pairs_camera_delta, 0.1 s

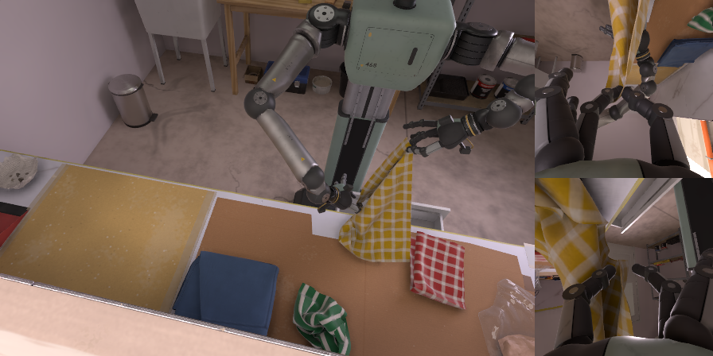R 327 82 1231, 70 16 70, -38 -74 55, 23, tips 0 -21 145, 23 102 129, 0 20 146, -23 103 129. L 424 -89 982, -70 31 65, -27 73 -63, 0, tips 0 5 143, 23 -77 145, 0 -6 148, -23 -78 145. Base. Camera 1979, 1 -61 -79

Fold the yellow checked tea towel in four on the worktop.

R: position x=+4 y=-1 z=+1 grip=+1 thumb thumb_x=+0 thumb_y=-1 thumb_z=+0 index index_x=+0 index_y=+0 index_z=+0 middle middle_x=+0 middle_y=+0 middle_z=+0 ring ring_x=+0 ring_y=+0 ring_z=+0 | L: position x=+0 y=+0 z=+0 thumb thumb_x=+0 thumb_y=-22 thumb_z=-13 index index_x=+0 index_y=-1 index_z=+0 middle middle_x=+0 middle_y=+39 middle_z=-27 ring ring_x=+0 ring_y=+0 ring_z=+0 | base forward=+0 left=+0 turn_left=+0.0
